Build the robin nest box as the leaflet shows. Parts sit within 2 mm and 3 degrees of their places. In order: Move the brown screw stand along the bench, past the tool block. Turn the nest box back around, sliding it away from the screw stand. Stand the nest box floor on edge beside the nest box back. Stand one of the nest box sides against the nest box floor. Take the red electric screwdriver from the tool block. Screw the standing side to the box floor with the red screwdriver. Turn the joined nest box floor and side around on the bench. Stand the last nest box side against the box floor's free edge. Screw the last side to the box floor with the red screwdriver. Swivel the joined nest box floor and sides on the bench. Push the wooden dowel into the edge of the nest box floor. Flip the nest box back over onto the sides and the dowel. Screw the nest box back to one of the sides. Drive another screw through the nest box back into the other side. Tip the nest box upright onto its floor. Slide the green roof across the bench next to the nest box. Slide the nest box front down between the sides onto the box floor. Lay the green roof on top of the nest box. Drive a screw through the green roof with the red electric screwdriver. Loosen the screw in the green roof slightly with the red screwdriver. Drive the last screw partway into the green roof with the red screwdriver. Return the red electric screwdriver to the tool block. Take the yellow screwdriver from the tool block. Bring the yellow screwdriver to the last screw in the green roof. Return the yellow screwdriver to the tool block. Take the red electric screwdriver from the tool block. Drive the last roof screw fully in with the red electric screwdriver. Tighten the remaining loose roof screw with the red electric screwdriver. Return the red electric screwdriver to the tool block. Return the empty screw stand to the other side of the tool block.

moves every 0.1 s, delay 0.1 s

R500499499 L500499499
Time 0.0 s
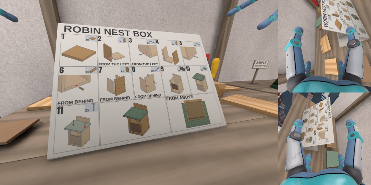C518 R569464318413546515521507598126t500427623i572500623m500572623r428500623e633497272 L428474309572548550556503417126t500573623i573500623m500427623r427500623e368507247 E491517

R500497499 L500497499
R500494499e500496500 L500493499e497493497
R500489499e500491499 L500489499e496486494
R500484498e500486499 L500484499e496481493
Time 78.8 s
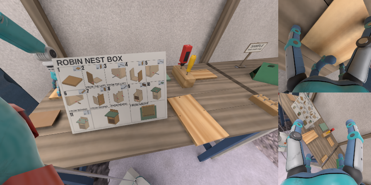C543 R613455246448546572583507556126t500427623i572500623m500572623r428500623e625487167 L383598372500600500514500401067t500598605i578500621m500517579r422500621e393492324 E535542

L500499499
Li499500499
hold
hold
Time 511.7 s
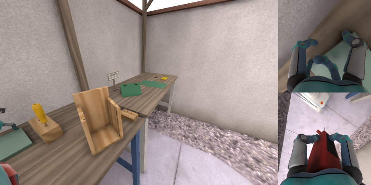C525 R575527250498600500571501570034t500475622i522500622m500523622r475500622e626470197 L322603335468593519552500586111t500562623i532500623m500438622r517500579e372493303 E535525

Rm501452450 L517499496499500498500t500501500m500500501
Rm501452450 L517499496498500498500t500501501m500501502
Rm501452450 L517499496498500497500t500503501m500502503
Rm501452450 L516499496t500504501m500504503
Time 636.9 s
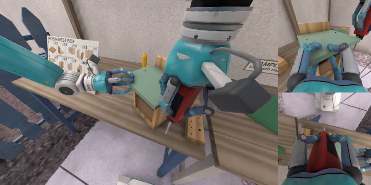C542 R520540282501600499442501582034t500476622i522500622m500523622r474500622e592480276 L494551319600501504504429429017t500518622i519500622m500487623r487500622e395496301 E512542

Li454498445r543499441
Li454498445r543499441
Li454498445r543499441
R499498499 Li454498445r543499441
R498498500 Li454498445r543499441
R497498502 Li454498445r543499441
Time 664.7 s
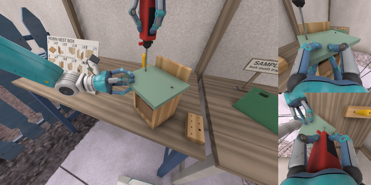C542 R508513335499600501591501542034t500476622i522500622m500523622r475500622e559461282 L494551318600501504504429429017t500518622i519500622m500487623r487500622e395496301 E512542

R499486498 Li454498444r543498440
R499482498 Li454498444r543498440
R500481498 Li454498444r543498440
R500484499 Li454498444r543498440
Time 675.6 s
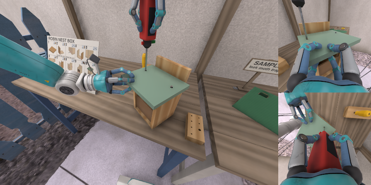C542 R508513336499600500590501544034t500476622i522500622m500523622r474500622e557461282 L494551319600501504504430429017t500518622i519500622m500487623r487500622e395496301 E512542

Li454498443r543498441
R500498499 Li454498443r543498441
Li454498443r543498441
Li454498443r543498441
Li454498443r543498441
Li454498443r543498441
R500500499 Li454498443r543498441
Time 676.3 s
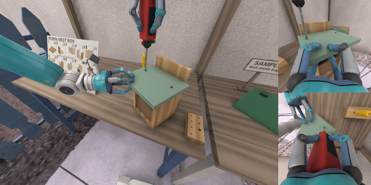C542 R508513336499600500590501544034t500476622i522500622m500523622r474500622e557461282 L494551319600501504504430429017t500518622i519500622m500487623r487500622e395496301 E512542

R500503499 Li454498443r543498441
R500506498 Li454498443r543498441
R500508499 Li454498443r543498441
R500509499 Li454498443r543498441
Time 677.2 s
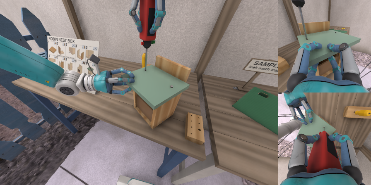C542 R508513336499600500591501542034t500476622i522500622m500523622r474500622e557461282 L494551319600501504504429429017t500518622i519500622m500487623r487500622e395496301 E512542

R500511499 Li454498443r543498441
Li454498443r543498441
Li454498443r543498441
Li454498443r543498441
Li454498443r543498441
Li454498443r543498441
Li454498443r543498441
R500512499 Li454498443r543498441
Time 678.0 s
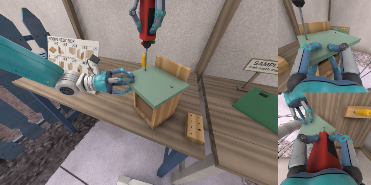C542 R508513336499600500591501542034t500476622i522500622m500523622r474500622e557461282 L494551319600501504504429429017t500518622i519500622m500487623r487500622e395496301 E512542

Li454498443r543498441
Li454498443r543498441
Li454498443r543498441
Li454498443r543498441
Li454498443r543498441
Li454498443r543498441
Li454498443r543498441
Li454498443r543498441
Li454498443r543498441
Li454498443r543498441
Li454498443r543498441
Li454498443r543498441
R500513499 Li454498443r543498441
Li454498443r543498441
Li454498443r543498441
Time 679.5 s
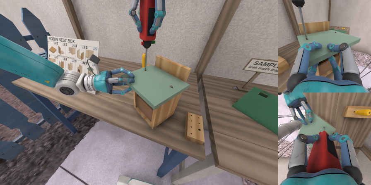C542 R508513336499600500591501542034t500476622i522500622m500523622r474500622e557461283 L494551319600501505504429429017t500518622i519500622m500487623r487500622e395496301 E512542

Li454498443r543498441
Li454498443r543498441
Li454498443r543498441
Li454498443r543498441
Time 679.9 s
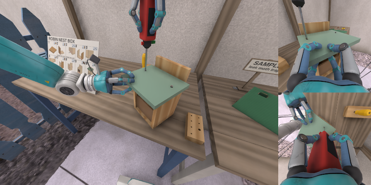C542 R508513336499600500591501542034t500476622i522500622m500523622r474500622e557461283 L494551319600501505504429429017t500518622i519500622m500487623r487500622e395496301 E512542

Li454498443r543498441
Li454498443r543498441
Li454498443r543498441
Li454498443r543498441
Li454498443r543498441
R500512499 Li454498443r543498441
Li454498443r543498441
Li454498443r543498441
Li454498443r543498441
R500507499 Li454498443r543498441
R500501499 Li454498443r543498441
R500497499 Li454498443r543498441
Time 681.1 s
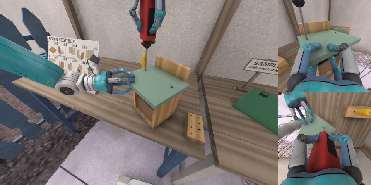C542 R508513336499600500591501542034t500476622i522500622m500523622r474500622e557461282 L494551319600501505504429429017t500518622i519500622m500487622r487500622e395496301 E512542

R500493499 Lt500464467i454500447m500544442r543500444
R499490498
R499488498
R500491498
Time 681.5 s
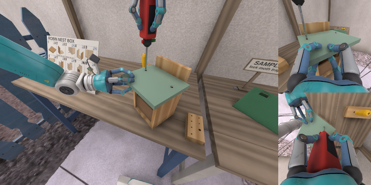C542 R508511336499600500590501544034t500476622i522500622m500523622r474500622e557460282 L494551319600501504504429429017t500518622i519500622m500487623r487500622e395495301 E512542

hold
hold
hold
R499498499
R499499499500501500500
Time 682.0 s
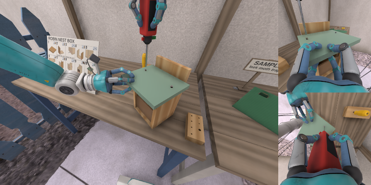C542 R508510336499600500590501544034t500476622i522500622m500523622r474500622e557459282 L494551319600501504504429429017t500518621i519500622m500487623r487500622e395495301 E512542

R500501499
R500502499500502500500
R500502500500502500500
R500501499
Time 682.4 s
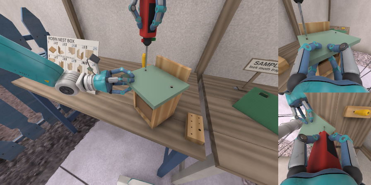C542 R508511336499600500591501542034t500476622i522500622m500523622r474500622e557460282 L494551319600501504504429429017t500518621i519500622m500487623r487500622e395495301 E512542

R500501499500501500500
R500501499
R499501499
R499501498
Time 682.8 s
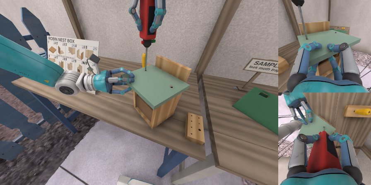C542 R508513336499600499591501541034t500476622i522500622m500523622r474500622e556461282 L494551319600501504504429429017t500518621i519500622m500487623r487500622e395495301 E512542

R500501499
R500497499
hold
hold
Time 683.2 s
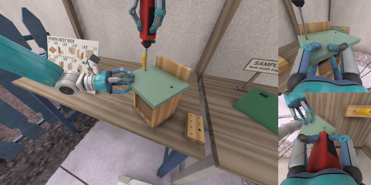C542 R508513336499600499591501541034t500476622i522500622m500523622r474500622e556461282 L494551319600501504504429429017t500518621i519500622m500487623r487500622e395495301 E512542

hold
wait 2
R500499499
R500501498501500500500
R500504498
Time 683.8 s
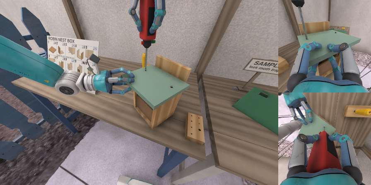C542 R508513336499600500591501541034t500476622i522500622m500523622r474500622e557461282 L494551319600501504504429429017t500518621i519500622m500487623r487500622e395495301 E512542

R500507499
R500509499
hold
Lt500465469m500544441
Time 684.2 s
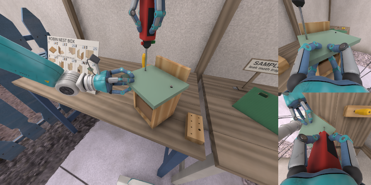C542 R508513336499600500592501540034t500476622i522500622m500523622r474500622e557461282 L494551319600501505504429429017t500518621i519500622m500487623r487500622e395496301 E512542

hold
hold
R500510499
R501511499500496500500
R501513500500489500500
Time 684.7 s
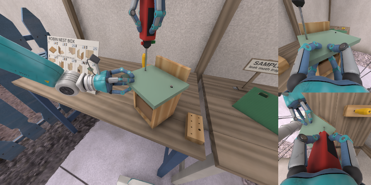C542 R508513336499600500592501540034t500476622i522500622m500523622r474500622e557461282 L494551319600501505504429429017t500518621i519500622m500487623r487500622e395496301 E512542

R499514500500482499500
R499514499500479499500
R499515499500478499500
R500515500500478499500
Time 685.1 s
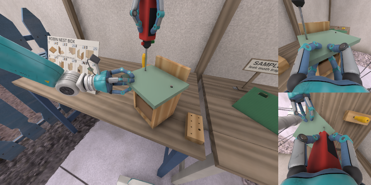C542 R508513336499600500581501558034t500476622i522500622m500523622r474500622e557461282 L494551319600501505504429429017t500518621i519500622m500487623r487500622e395496301 E512542

R499515499500478499500
R501515500500478500500
R501515500500477500500
R500515500500477499500
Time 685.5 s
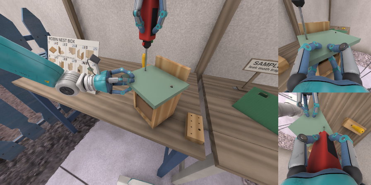C542 R508513337498600500559501580034t500475622i522500622m500523622r474500622e556461283 L494551319600501505504429429017t500518621i519500622m500487623r487500622e395496301 E512542

R499515500500480499500
R499515500500487499500
hold
hold
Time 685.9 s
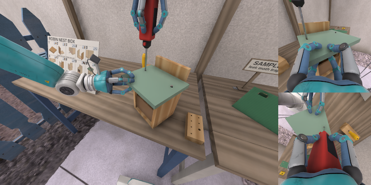C542 R508513337499600499546501589034t500475622i522500622m500523622r474500622e555461282 L494551319600501505505429429017t500518621i519500622m500487623r487500622e395496301 E512542

R500508499
R500502499
R501498500
R501494499
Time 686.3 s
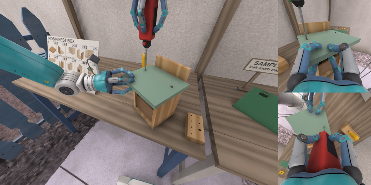C542 R508513336499600499545501589034t500475622i522500622m500523622r474500622e556461282 L494551319600501505504429429017t500518622i519500622m500487623r487500622e395496301 E512542

R500490499
R500488499501499500500
hold
hold
